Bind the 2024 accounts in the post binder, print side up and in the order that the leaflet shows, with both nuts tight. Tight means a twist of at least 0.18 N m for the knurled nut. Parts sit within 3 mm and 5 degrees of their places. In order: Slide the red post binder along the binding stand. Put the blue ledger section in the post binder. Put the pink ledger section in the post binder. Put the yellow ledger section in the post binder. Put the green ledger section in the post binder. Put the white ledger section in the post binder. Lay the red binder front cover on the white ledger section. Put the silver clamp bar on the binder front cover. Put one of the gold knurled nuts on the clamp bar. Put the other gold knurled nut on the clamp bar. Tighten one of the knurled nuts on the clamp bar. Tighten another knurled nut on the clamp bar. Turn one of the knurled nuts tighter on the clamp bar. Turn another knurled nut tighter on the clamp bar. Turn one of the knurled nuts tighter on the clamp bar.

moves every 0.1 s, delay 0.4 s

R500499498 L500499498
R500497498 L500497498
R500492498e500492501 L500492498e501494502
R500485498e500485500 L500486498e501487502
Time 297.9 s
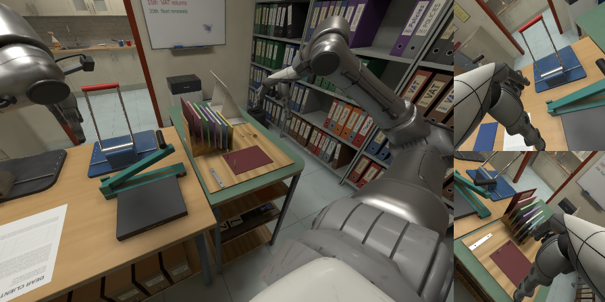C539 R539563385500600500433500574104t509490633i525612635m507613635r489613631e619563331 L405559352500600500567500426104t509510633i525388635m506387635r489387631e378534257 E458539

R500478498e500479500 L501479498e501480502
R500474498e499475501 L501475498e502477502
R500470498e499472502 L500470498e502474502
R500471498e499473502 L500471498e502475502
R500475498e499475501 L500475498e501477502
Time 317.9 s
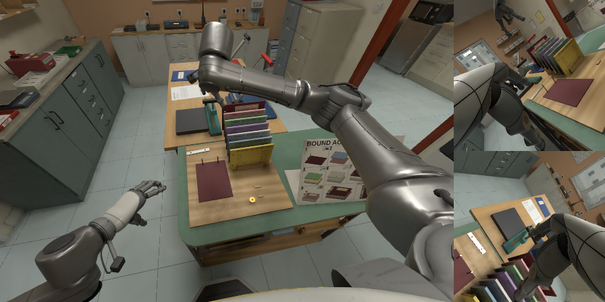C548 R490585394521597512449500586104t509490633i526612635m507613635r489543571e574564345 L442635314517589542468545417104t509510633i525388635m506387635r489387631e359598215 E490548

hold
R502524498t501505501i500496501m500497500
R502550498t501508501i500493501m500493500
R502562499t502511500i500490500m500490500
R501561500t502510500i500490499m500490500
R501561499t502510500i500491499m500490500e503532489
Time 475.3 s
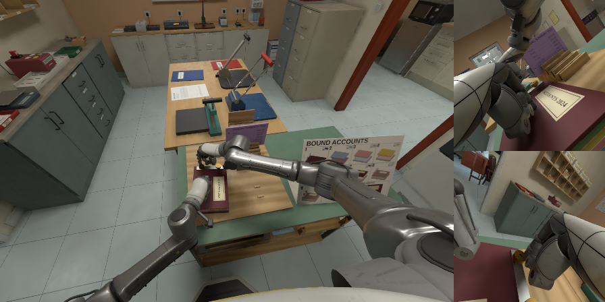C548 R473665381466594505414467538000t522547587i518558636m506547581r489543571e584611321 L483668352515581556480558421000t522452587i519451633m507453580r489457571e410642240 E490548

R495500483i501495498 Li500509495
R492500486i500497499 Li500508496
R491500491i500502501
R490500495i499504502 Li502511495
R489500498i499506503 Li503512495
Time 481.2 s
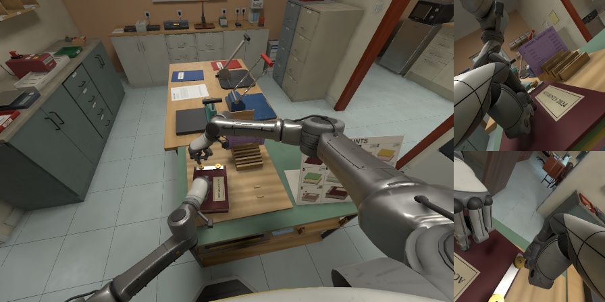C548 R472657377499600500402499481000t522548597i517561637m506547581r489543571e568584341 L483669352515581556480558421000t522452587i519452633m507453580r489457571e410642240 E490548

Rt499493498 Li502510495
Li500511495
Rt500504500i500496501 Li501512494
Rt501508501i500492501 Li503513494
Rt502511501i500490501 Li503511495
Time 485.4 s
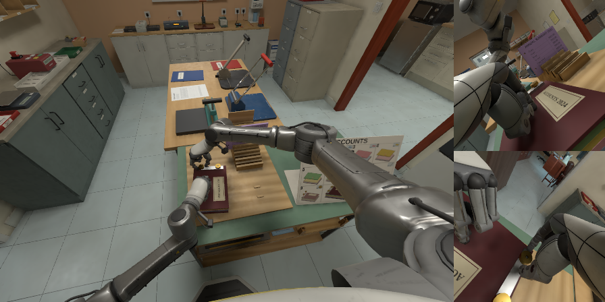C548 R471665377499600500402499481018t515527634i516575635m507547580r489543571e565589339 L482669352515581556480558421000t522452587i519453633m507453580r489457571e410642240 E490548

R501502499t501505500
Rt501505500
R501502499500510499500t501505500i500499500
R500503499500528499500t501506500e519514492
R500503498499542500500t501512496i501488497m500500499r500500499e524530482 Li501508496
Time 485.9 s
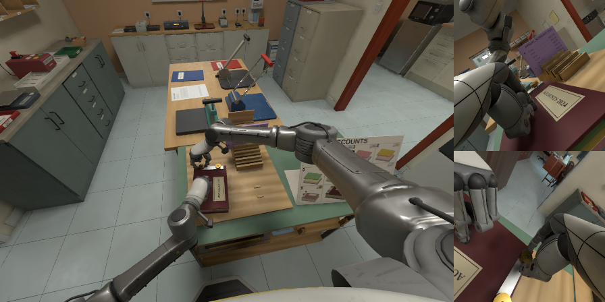C548 R472665377499600500402499481014t515530634i516574636m507547580r489543571e566589339 L483669352515581556480558421000t522452587i519453633m507453580r489457571e410642240 E490548

R500503497500548501500t502523491i503477492m500500497r500500497
R499502497501550501500t504532486i505469487m500500496
R499502498501553500500t503531486i505471488r500500497
R498501498501553500500t503531487m500500497r500500497
R498500498501536500500t503531487m500500497r500500497
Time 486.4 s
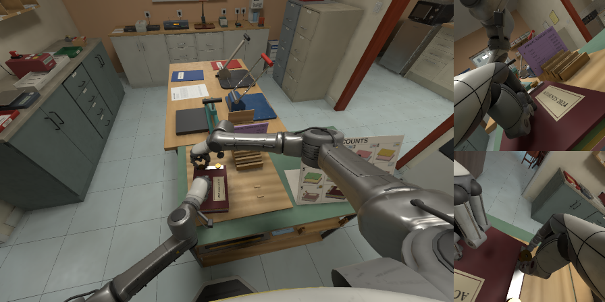C548 R472665377501600499401501515009t516534635i517572635m507547580r489543571e572594336 L483668352515581556480558421000t522452587i519453633m507453580r489457571e410642240 E490548

R498500499501515500500t503531487m500500497r500500497
Rt504531487m500500497r500501497 Li502509496
Rt504531487m500500497r500501497
R499500499501500500500t503526490i503477492
Rt501510497i501491497m500500501r500499500 Li501510495
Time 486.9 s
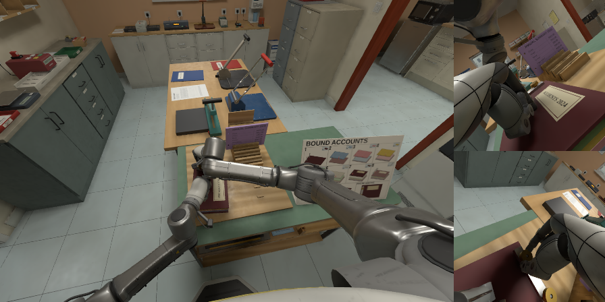C548 R472666377500600499443501582007t516535634i518570635m507547575r489543567e568616321 L482668352515581556480558421000t522452587i519453633m507453580r489457571e410642240 E490548

Rt500499500i499500500m500500502r500499502
Ri500501500
Li501508496
Rt500500499i501500500
R500500500t500498500i500502500
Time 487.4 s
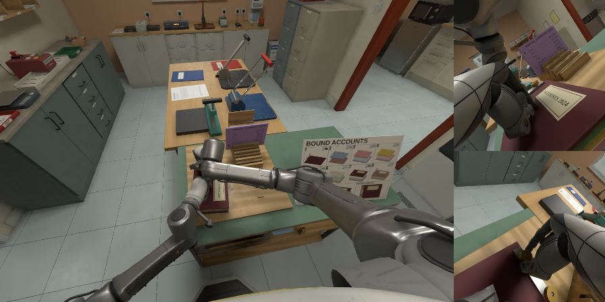C548 R472666377500600500448500586008t516534634i518570635m507547571r489544563e567617320 L482668352515581556480558421000t522452587i521453633m507453580r489457571e410642240 E490548

Rt500497500i500504500
Rt500497500i500503500
Rt500497500m500500502r500500502
Rt500496500i499500500m500500504r500500504
Rm500500505r500500505
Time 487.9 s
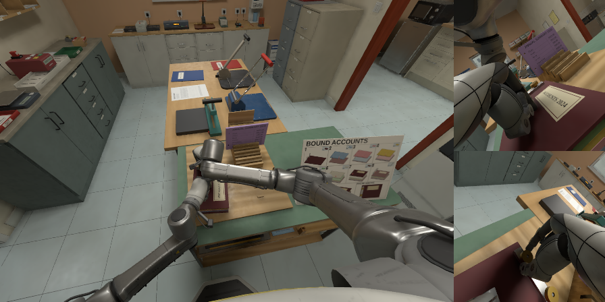C548 R472666377500600500448500586013t515531634i518573635m507547573r489543564e567617320 L483668352515581556480558421000t522452587i519453633m507453580r489457571e410642240 E490548

Ri499500500m500500504r500500504
Ri499500500r500500503
R500500500500498500500m500500502
R500500500500485500500 Li502509496
R500500500500469500500
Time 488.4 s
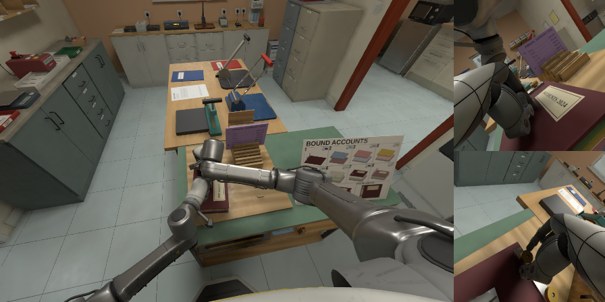C548 R472666377500600500448500586018t515526634i517575635m507547577r489543569e567617320 L483668352515581556480558421000t522452587i519453633m507453580r489457571e410642240 E490548

R500499500500460500500
R501499500499458501500
R501498500499458501500 Li501508496
R502499502500458500500i500501500 Li502509496
R503500506500458500500t501507499i501495500r500500499 Li502509496
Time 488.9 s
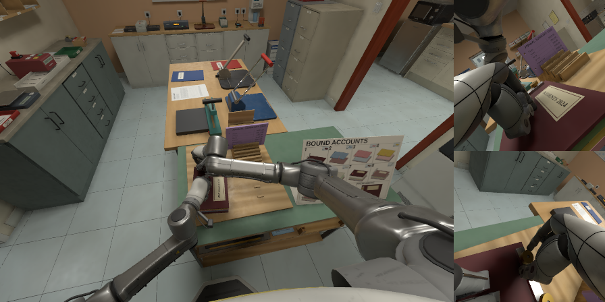C548 R472666377500600500431500572019t515526634i516575635m507547580r489543571e571613324 L483669352515581556480558421000t522452587i519453633m507453580r489457571e410642240 E490548

R503499510500460500500t501513498i501490498m500500497r500500497
R501498510501472501500t501517496i502484496 Li501511495
Rt500498501i500502501m500500501r500500502
R499497505501496501500i499508502r500500503
R499499501500498500500t498488502i499510502 Li502511495
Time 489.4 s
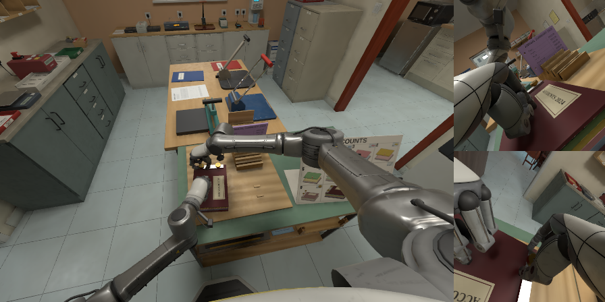C548 R472666376501600499400501506021t514525634i516577635m507547580r489543571e571591339 L482669353514581556480558421000t522452587i519449634m507453580r489457571e410642242 E490548

Rt498492501 Li502512495
Rt499493501
R501501499t499494501 Li501511495
Rt499494500
Rt499495500
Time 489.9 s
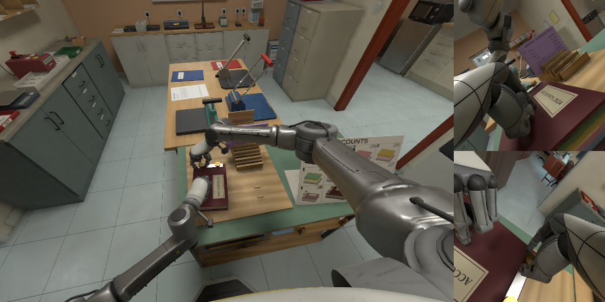C548 R472665377500600500402500481016t515529634i517575635m507547580r489543571e565588339 L483669352515581556480558421000t522452587i519450634m507453580r489457571e410642240 E490548

R501500499 Li503511495
R501493499
R500485499t500498501
R500479499t500502500
R499479499t501504500 Li502510496
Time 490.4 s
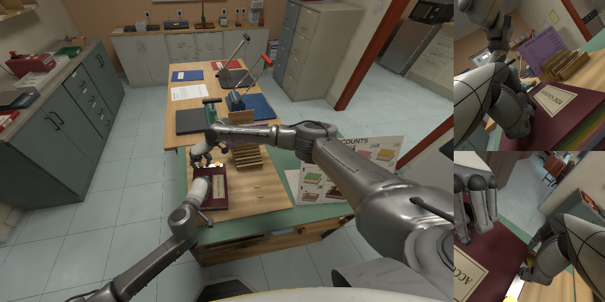C548 R472665377500600500402500481022t514523634i517576635m507547580r489543571e565588339 L482669352514582556480558421000t522453587i519451633m507453580r489457571e410642240 E490548

R499487499 Li502509496
R500495499 Li501509496
Li500507497
Li499507497
R500500500t500501500 Li500506497
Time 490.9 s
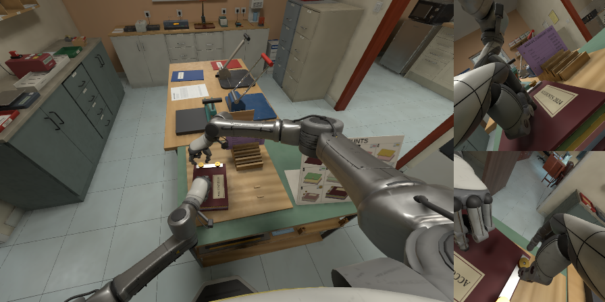C548 R472658377500600500402500481022t514523634i517576635m507547580r489543572e568584340 L483669352515582556480558421000t522453587i519452633m507453580r489457571e410642240 E490548

R499506504t500504499i500498500r500500499
R498513508t500501500i499500500r500501500
R498515507t500503500i500498500r500500499 Li500509497
R499513502t500499500i499500500r500500501 Li500508497
R500512500 Li500508497
R500511499i500501500 Li500506497
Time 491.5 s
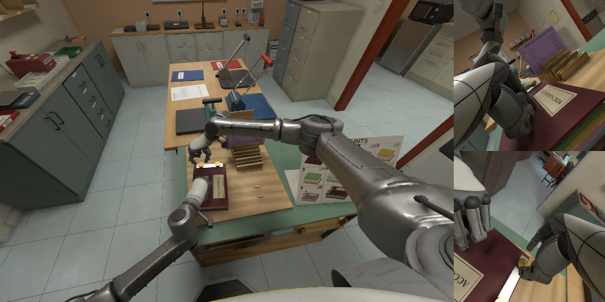C548 R472658378500600500402500481019t515526634i517575635m507547580r489543571e567584341 L483669352515581556480558421000t522452587i519449634m507453580r489457571e410642240 E490548

R500506499
R500502499 Li499506497
Li499505498
Li498504498
Li499505498
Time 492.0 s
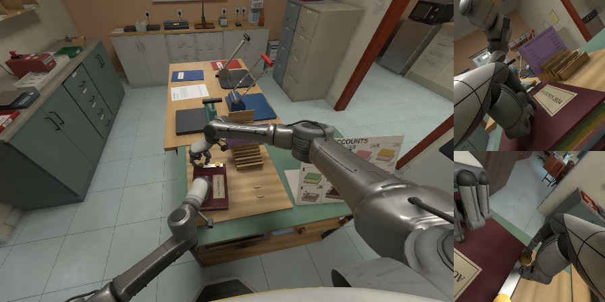C548 R471665380500600500402500481018t515526634i516575635m507547580r489543572e563588339 L483669351515581556480558421000t522452587i519449634m507453580r489457571e410642240 E490548

R501501500t501504500i500496500 Li499506497
hold
Ri500496500 Li500507497
Rt501504500i500501500 Li499506497
Li500507497
Rt501504500 Li500508497
Rt501504500
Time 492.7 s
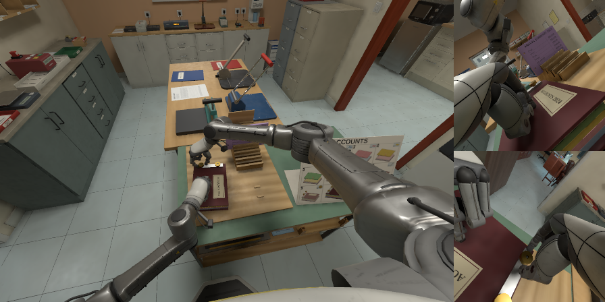C548 R471665380500600500402500481017t515527634i516574636m507547580r489543572e563588339 L483669352515581556480558421000t522452587i518448634m507453580r489457571e410642240 E490548

Rt501504500 Li501510496
Rt501505500 Li502511495
Li502512495
Rt501505500
Rt501506500
Rt500502500i500499500 Li502512494
Rt501512496i501488497m500500499r500500498 Li503513494
Rt503524491i503477493m500500497r500500497
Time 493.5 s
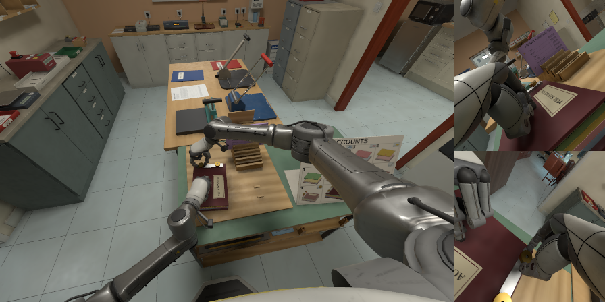C548 R471665380500600500402500481013t515531635i517575636m507547580r489543572e563588339 L482669352515581556480558421000t522452587i519450634m507453580r489457571e410642240 E490548

Rt504534486i505471489m500500496r500500497
Rt503532487r500500497 Li502511495
Rt503531487i502472488m500500497r500500497
Rt504530487m500500497r500500497
Rt504531487m500500497r500500497
Rt504532487i504474490m500500497r500501497 Li499512494
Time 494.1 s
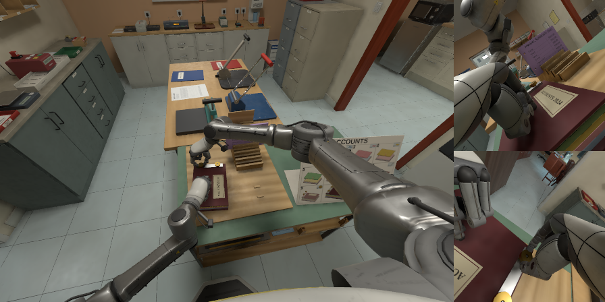C548 R471665380500600500402500481007t516535634i519570635m507547577r489543569e563588339 L482669352515581556480558421000t522452587i519451633m507453580r489457571e410642240 E490548

R500501499500502500500t505532487m500500497r500501497 Li498511494
R500502500500517500500t504532487m500500497r500501497 Li500512494
R500502499500534500500t504531487i505473489m500500497e523514492 Li502510495
R500502498500543501500t504531487m500501498r500501498e525531482 Li501512495
R500502498500547501500t504532487 Li503514494
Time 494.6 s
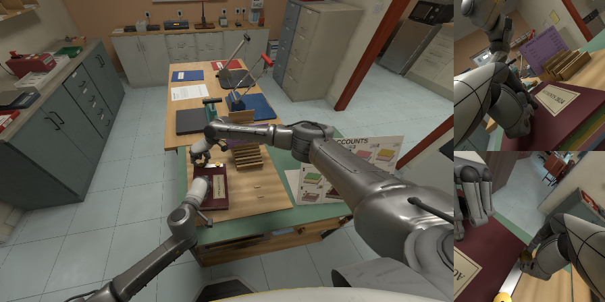C548 R471665380500600500402500481007t516534634i516569634m507547573r489544564e563588339 L482669352515581556481558421000t522452587i521451634m507453580r489457571e410642240 E490548

R499501499500544501500t504531487m500502499r500502499 Li503512494
R499501499501528501500t504531487 Li503511495
Rt504532487 Li501507496
Rt504531487 Li500506497
Rt504531487 Li502509496
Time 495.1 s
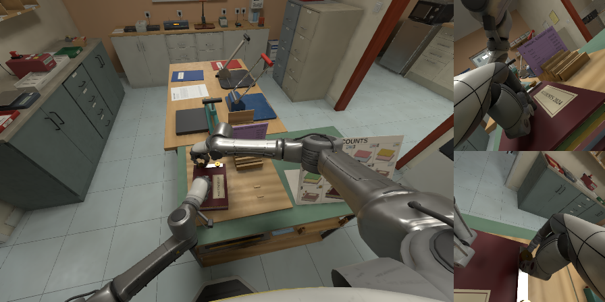C548 R471665380501600499407501537008t516535634i516569634m507548569r489545561e571598334 L482669352515581556480558421000t522453587i519452633m507453580r489457571e410642240 E490548

R499500500500501500500t502523492i503481493
Rt501507498i501494498 Li502509496
Rt500499500i500501500 Li501507497
Li500506497
Ri500501500 Li499505497
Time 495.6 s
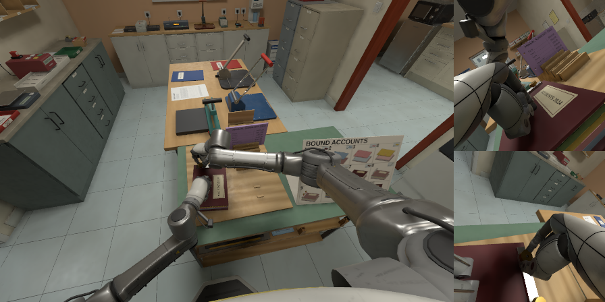C548 R471666380500600500419500558008t516534634i517569634m507549568r489547560e572605329 L482669352515581556480558421000t522453587i519452633m507453580r489457571e410642240 E490548

Rt500500499i500501500
Rt500498499i500503500
Rt500497500i500504500 Li499505498
Rt500497500i500503500
R500500499i499500500 Li500506497
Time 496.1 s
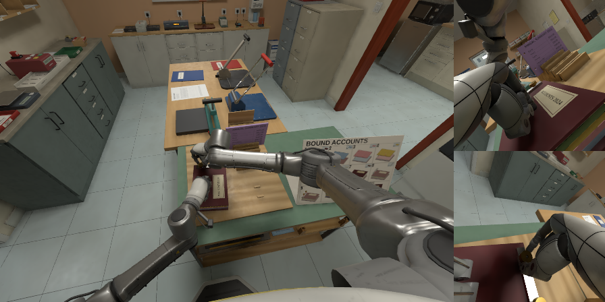C548 R471666380500600500419500559012t515532634i517571634m507549568r489547560e571605329 L483669352515581556480558421000t522452587i519452633m507453580r489457571e410642240 E490548

Rt500499500i500498500 Li501508496
R500500500t500499500m500499502r500499502 Li501509496
Li500508497
Ri500499500 Li501508496
R500500500500496500500 Li502510495
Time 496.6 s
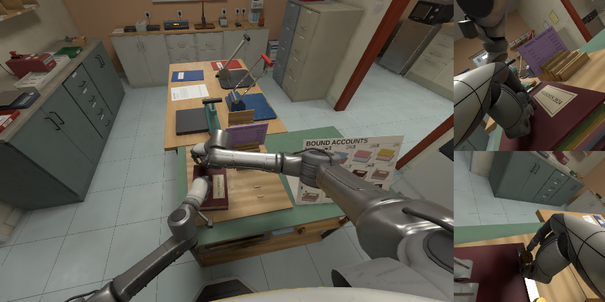C548 R471666380500600500419500559017t515528634i516574634m507549568r489547560e571606329 L483669352515581556480558421000t522452587i519451633m507453580r489457571e410642240 E490548

R500500499500480500500
R501501499500464500500 Li502510496
R501501501500457500500t500500501
R501501500500460501500 Li501510495
R499500497499475501500t500498501i502495499 Li501510495
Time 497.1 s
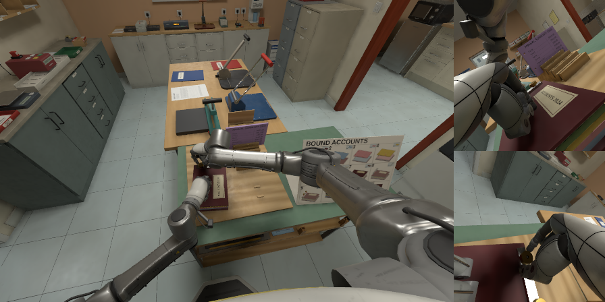C548 R471666380500600499416500554016t515528634i517572634m507548570r489546562e571605329 L483669352515581556480558421000t522452587i519451633m507453580r489457571e410642240 E490548

hold
Ri500499500
Ri500501500 Li503512494
Rt500501500i499503501m499499511r500497509
R502501499t500504500i499499501
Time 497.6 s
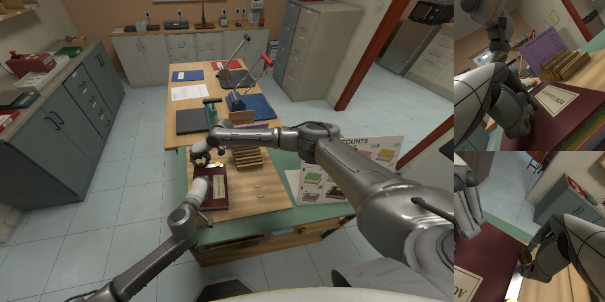C548 R471665380500600500400500499015t515528634i517572634m507548570r489546562e568588339 L483669352515581556480558421000t522452587i519452633m507453580r489457571e411642240 E490548

R503501498i499499501
R502501498t501504500i500496500
Rt501504500i501494500
hold
R501502499500504500500t500501499i500497499e502507497
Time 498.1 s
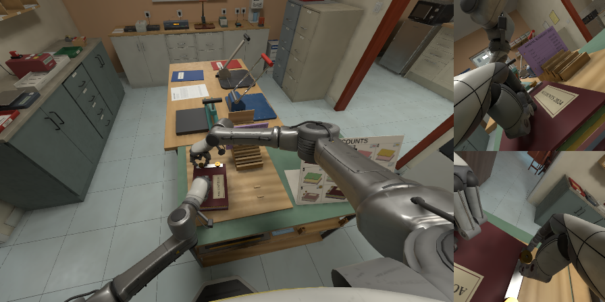C548 R471665380500600500400500498013t515531634i516574635m507547579r489543570e567588339 L483668352515581556480558421000t522452587i519453633m507453580r489457571e410642240 E490548

R501503499500520499500t501513496i502486496m500500498r500501498e511522488
R501502498500536499500t503525491i504475491m500500496r500500497
R501502498500546500500t503531487i505469487r500500497e510545473
R501502498500552500500t503530487m500500497r500500497
R500501499501542500500t504531487m500500497r500500497
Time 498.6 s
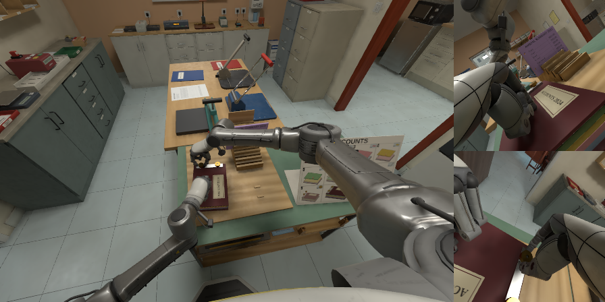C548 R472665380500600500400500504010t516533634i517571636m506547581r489543571e568589339 L483668352515581556480558421000t522452587i519453633m507453580r489457571e410642240 E490548

R500501499502522500500t503530487m500500497r500500497
Rt503530487m500500497r500501497
Rt503530487m500500497r500501497
Rt503529488i504471488
R501500500500501500500t501514496i501486496r500499500
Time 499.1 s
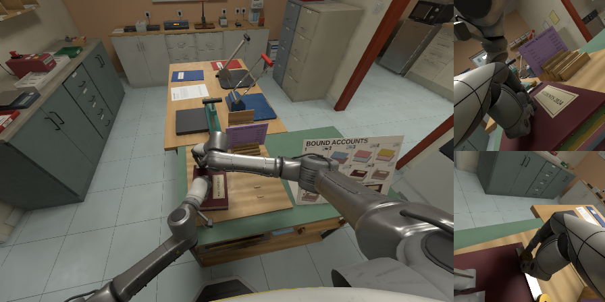C548 R472665379499600499429500570007t516535634i518569635m507547575r489543566e571609326 L483668352515581556480558421000t522452587i519453633m507453580r489457571e410642240 E490548

Rt500499500i501500500m500500502r500499502
Ri501500500
Ri500501500
Rt500500499
Rt500499500i500501500
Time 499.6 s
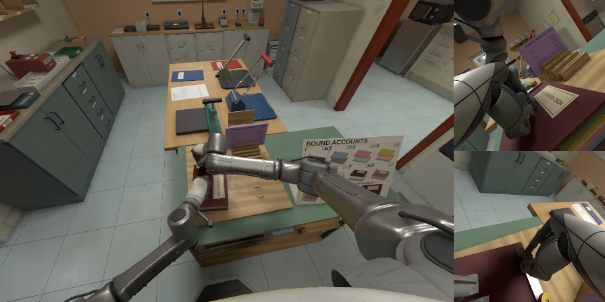C548 R472665379499600500430500572008t516534634i517570635m507547572r489544563e570611325 L483668352515581556480558421000t522452587i519453633m507453580r489457571e410642240 E490548

Rt499496500i500504500
Rt499496500
Rt499496500m500500501r500500501
Rt499497501i499500500m500500503r500500503
Ri499499500m500500505r500500505
hold
Rr500500503
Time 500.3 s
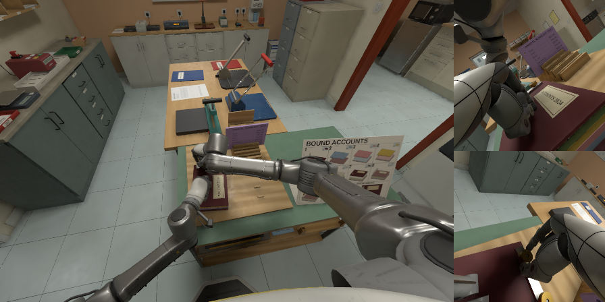C548 R472666379500600500431500572015t515530634i518575636m507547574r489543565e570611325 L483668352515581556480558421000t522452587i519453633m507453580r489457571e410642240 E490548

Rm500500502
R500500499500490500500r500500501
R500500499500475500500
R500500500500466500500
R501500501500463500500
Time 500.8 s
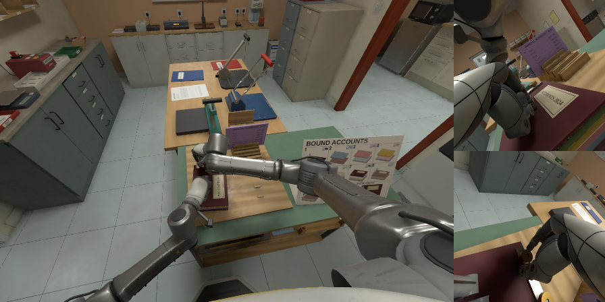C548 R472666379500600500431500572019t515527635i517576636m507547579r489543570e570611325 L483668352515581556480558421000t522452587i519453633m507453580r489457571e410642240 E490548

R501499501499462500500
R503500505500463500500
R503499508501472500500t500502499i500498500
R502499511501485500500t501503499
R501499509501494500500i500498499
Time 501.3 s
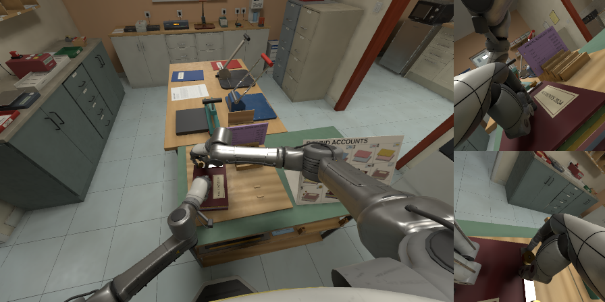C548 R471666379500600500407500537022t514524635i516577636m507547580r489543571e572599333 L482669352515581556480558421000t522452587i519452633m507453580r489457571e410642240 E490548

hold
hold
Rt500501500
Li503515494
hold
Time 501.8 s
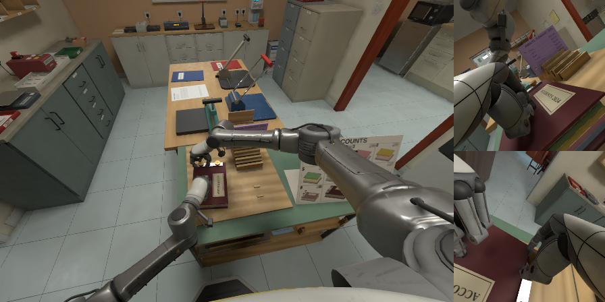C548 R471666378500600498400500500020t514526634i516576636m507547580r489543571e568589339 L482669353514581556480558421000t522452587i519450634m507453580r489457571e410642241 E490548

Li503512494
Rt500500499
R501493508i499498500 Li503512494
R501485508t500500499 Li503512494
R500477508i500498500 Li502510495
R498478500t500505500i501495499m500500499r500500499 Li502511495
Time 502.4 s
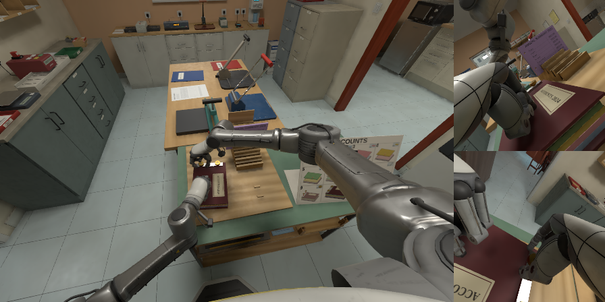C548 R471666378500600498400500500020t515526634i516576635m507547580r489543571e568589339 L482669353514581556480558421000t522453587i519451634m507453580r489457571e410642241 E490548

R498483499t500499501i500501500m500500501r500500501
Rm500500501 Li502511495
R501498499r500500501 Li500511495
hold
Li502511495
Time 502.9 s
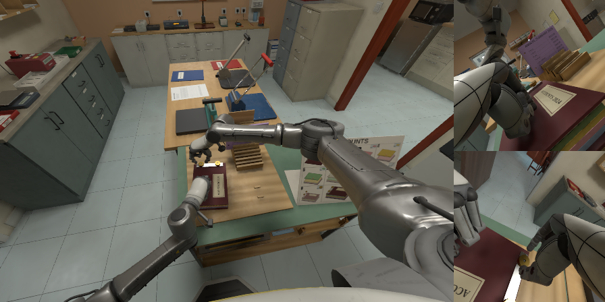C548 R472660379500600500400500499019t515526633i516575635m507547580r489543571e569585339 L482669352515581556480558421000t522452587i519452633m507453580r489457571e410642239 E490548

hold
R500502499
R501509502t500505499i500496499m500500499r500500499
R501515503t500501500i500499500
R501514502t500504500i500497500
